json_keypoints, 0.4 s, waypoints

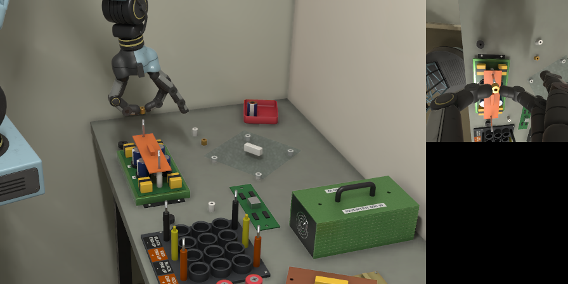R 521 139 145, 13 -3 -99, 96 -23 13, 11, tips 0 -21 158, 30 97 175, 0 13 160, -30 96 175. Base. Camera -179 -1329 922, 46 75 -47, 86 -52 2
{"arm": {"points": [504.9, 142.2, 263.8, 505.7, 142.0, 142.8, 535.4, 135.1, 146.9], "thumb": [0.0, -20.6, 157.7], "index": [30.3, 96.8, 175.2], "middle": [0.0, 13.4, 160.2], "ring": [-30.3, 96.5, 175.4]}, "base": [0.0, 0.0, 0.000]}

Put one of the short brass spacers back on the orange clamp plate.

{"arm": {"points": [506.2, 141.3, 253.7, 512.6, 139.8, 133.5, 531.9, 135.3, 136.2], "thumb": [0.0, -17.3, 156.3], "index": [30.3, 96.1, 175.7], "middle": [0.0, 7.9, 157.6], "ring": [-30.3, 95.3, 175.7]}, "base": [-0.2, 0.0, 0.000]}
